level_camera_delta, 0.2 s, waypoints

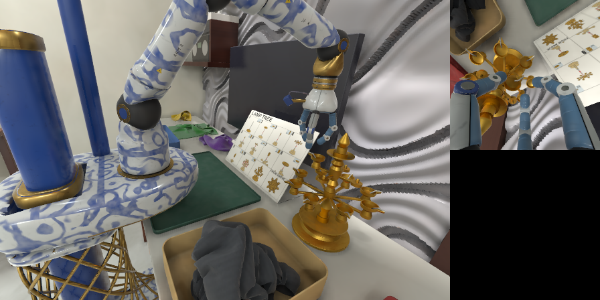R 272 196 574, 2 100 2, 55 -3 83, 43, tips 0 -43 146, 20 12 147, -19 11 146. Base. Camera 1255, 1 39 92, 100 -4 0

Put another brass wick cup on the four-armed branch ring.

R459507531500485501501t500499500i501500501m500500500 B500500500
